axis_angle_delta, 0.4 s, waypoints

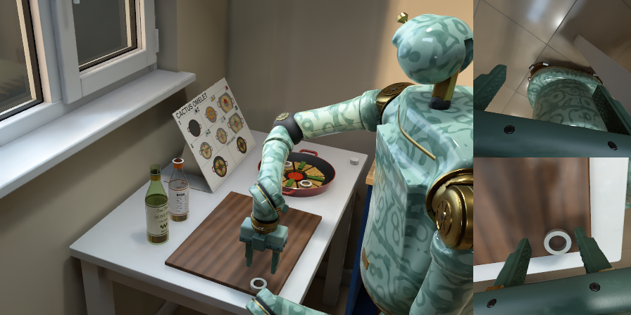R 382 -93 824, 0 -1 -100, -94 33 0, 56. L 377 165 709, 0 0 -100, 0 -100 0, 110. Base. Camera 442 931 1662, 1 -89 -46, -100 -4 4

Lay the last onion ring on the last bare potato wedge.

right position: 0.7 2.2 -0.8; rotation: 0.83 -0.55 0.09 0.4
left position: 0.0 0.0 0.0
base: 0.0 0.0 0.0
